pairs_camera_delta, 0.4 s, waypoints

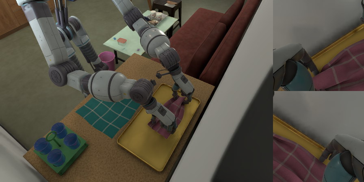R 133 177 872, 2 64 77, 82 43 -38, 53, tips 22 8 153, 22 108 155, 9 54 93. L 248 45 977, 1 64 77, -82 -43 38, 20, tips 22 -31 153, 22 -90 154, 9 -54 91. Base. Camera 811, -2 -64 -77

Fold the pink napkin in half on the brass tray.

R: position x=+0 y=+1 z=+1 grip=-1 thumb thumb_x=+1 thumb_y=-1 thumb_z=+0 index index_x=-1 index_y=-1 index_z=+0 middle middle_x=+0 middle_y=+0 middle_z=+0 | L: position x=+0 y=+2 z=+3 rotation rx=+0.6 ry=-0.3 rz=+0.2 grip=+31 thumb thumb_x=+0 thumb_y=+23 thumb_z=+1 index index_x=-1 index_y=-19 index_z=+0 middle middle_x=+0 middle_y=+0 middle_z=+1 | base forward=+0 left=+0 turn_left=+0.0
